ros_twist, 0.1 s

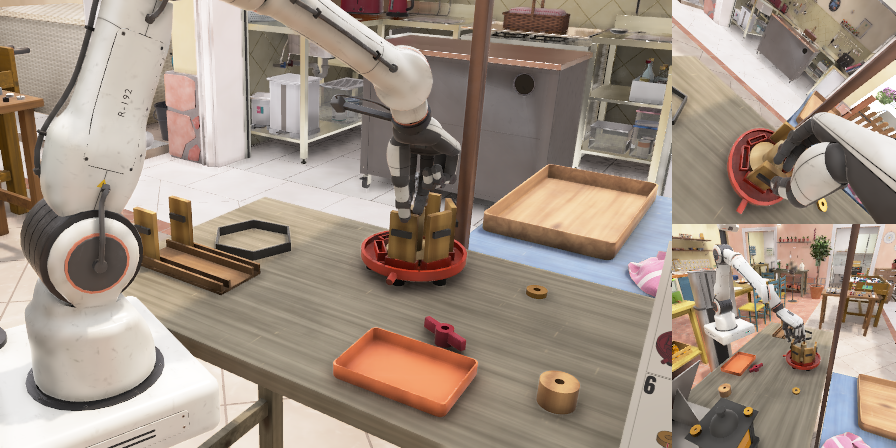R 667 74 150, 0 -1 -100, 88 48 0, 19, tips 21 46 177, 34 87 178, 9 86 178, -14 57 94, -30 55 85. Base. Camera -152 -791 589, 56 74 -37, 80 -59 2

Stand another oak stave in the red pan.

twist: {linear: {x: -0.041, y: 0.040, z: 0.210}, angular: {x: 0.00, y: 0.00, z: 0.00}}
gripper: {position: 0.019}
thumb: {thumb_x: 0.000, thumb_y: 0.000, thumb_z: 0.000}
index: {index_x: 0.000, index_y: 0.000, index_z: 0.000}
middle: {middle_x: 0.000, middle_y: 0.000, middle_z: 0.000}
ring: {ring_x: 0.000, ring_y: 0.000, ring_z: 0.000}
little: {little_x: 0.000, little_y: 0.000, little_z: 0.000}
cmd_vel: {linear: {x: 0.000, y: 0.000}, angular: {z: 0.00}}
